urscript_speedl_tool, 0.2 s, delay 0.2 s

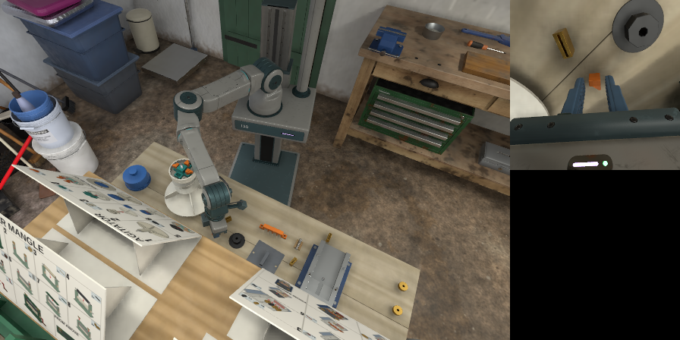R -127 931 413, -12 99 -4, 36 0 -93, 28. Camera 956, 1 81 59, 100 -2 0

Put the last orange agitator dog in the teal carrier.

speedl(in_tool([0.000, 0.000, -0.003, 0.00, 0.00, 0.00]), a=5)
rq_move(255)
